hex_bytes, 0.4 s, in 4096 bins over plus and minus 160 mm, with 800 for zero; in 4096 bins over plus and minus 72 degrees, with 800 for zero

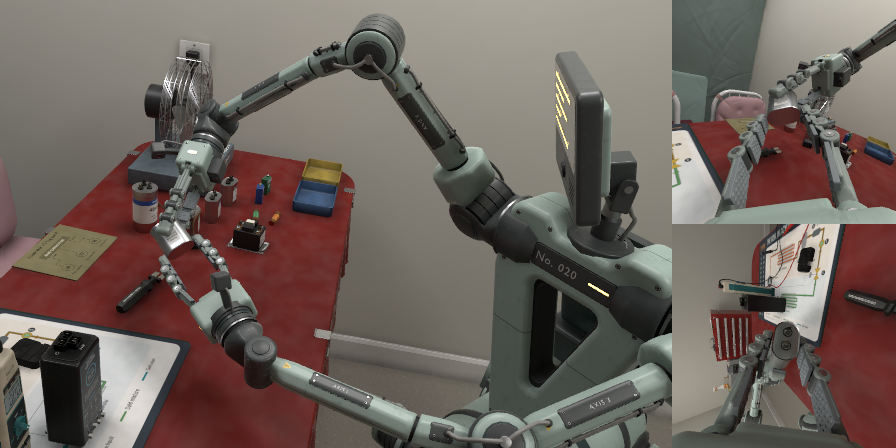R -200 560 921, -16 54 -83, 18 84 51, 35. L -166 578 878, -60 -15 79, 75 -45 48, 51. Camera 734, 7 48 87, 99 -14 0

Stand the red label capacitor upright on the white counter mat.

800800800800800800D6B8008008008008008005EB
